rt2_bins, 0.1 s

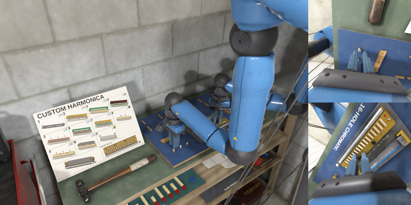R 378 -27 66, 0 0 -100, 65 76 0, 15. L 366 254 59, 0 0 -100, 100 0 0, 16. Base. Camera -287 726 757, 74 -43 -51, -53 -85 -5

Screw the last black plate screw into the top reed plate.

0 128 128 128 128 128 170 215 128 128 128 128 128 128 213 128 128 128
